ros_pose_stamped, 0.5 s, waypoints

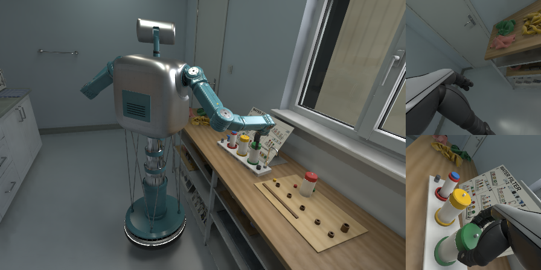R 177 -619 153, -1 1 -100, 99 15 -1, 53, tips 15 13 124, 25 81 126, 6 82 126. L 329 482 281, 0 0 -100, -100 0 0, 96, tips 15 12 123, 21 -106 124, 4 -106 125. Base. Camera -1023 -696 741, 85 31 -43, 38 -92 8
right_pose: {position: {x: 0.1770, y: -0.6193, z: 0.1525}, orientation: {x: -0.650, y: -0.760, z: -0.001, w: 0.006}}
right_gripper: {position: 0.0534}
right_thumb: {thumb_x: 0.0153, thumb_y: 0.0134, thumb_z: 0.1243}
right_index: {index_x: 0.0247, index_y: 0.0813, index_z: 0.1256}
right_middle: {middle_x: 0.0063, middle_y: 0.0823, middle_z: 0.1257}
left_pose: {position: {x: 0.3290, y: 0.4822, z: 0.2809}, orientation: {x: 0.707, y: -0.707, z: 0.000, w: 0.000}}
left_gripper: {position: 0.0960}
left_thumb: {thumb_x: 0.0151, thumb_y: 0.0120, thumb_z: 0.1231}
left_index: {index_x: 0.0212, index_y: -0.1056, index_z: 0.1242}
left_middle: {middle_x: 0.0041, middle_y: -0.1062, middle_z: 0.1253}
base: {forward: 0.0000, left: 0.0000, turn_left: 0.000}

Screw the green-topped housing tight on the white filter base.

right_pose: {position: {x: 0.1778, y: -0.6181, z: 0.1512}, orientation: {x: -0.950, y: -0.313, z: 0.001, w: 0.006}}
right_gripper: {position: 0.0384}
right_thumb: {thumb_x: 0.0165, thumb_y: 0.0255, thumb_z: 0.1233}
right_index: {index_x: 0.0225, index_y: 0.0723, index_z: 0.1246}
right_middle: {middle_x: 0.0063, middle_y: 0.0733, middle_z: 0.1237}
left_pose: {position: {x: 0.3290, y: 0.4823, z: 0.2815}, orientation: {x: 0.707, y: -0.707, z: 0.000, w: 0.000}}
base: {forward: 0.0000, left: 0.0001, turn_left: 0.000}
